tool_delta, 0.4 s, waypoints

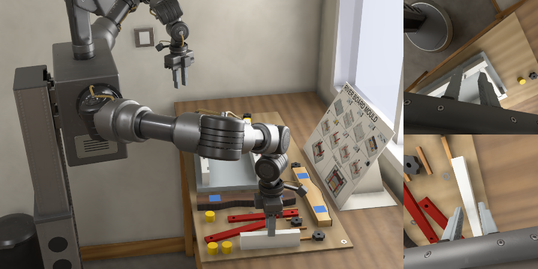R 159 950 1270, 0 100 0, 5 0 -100, 29. L -108 768 1939, 0 100 0, 69 0 72, 29. Base. Camera 1904, -2 45 89, 100 4 0

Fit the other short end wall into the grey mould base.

R500500534 L500500500 B500500500
